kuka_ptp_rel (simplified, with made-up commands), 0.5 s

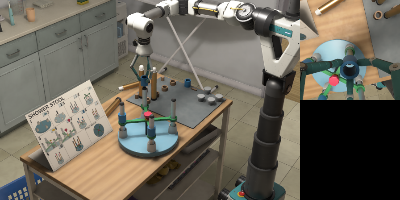R joints 46 84 -46 93 -94 90 42, 430 -514 289, 0 0 -100, -82 58 0, 32, tips 0 -23 199, 19 11 198, -19 11 199. Torso joints 540. Base. Camera 1709 919 1383, -57 -62 -54, -74 68 0

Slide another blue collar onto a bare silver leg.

PTP_REL {A1 -2.00, A2 -0.39, A3 -1.19, A4 -0.17, A5 -0.57, A6 -3.15, A7 0.21}
GRIP(17.1)
SET_thumb({thumb_x 0.0, thumb_y -1.1, thumb_z 0.1})
SET_index({index_x 0.9, index_y 0.7, index_z 0.5})
SET_middle({middle_x -1.1, middle_y 1.0, middle_z 0.1})
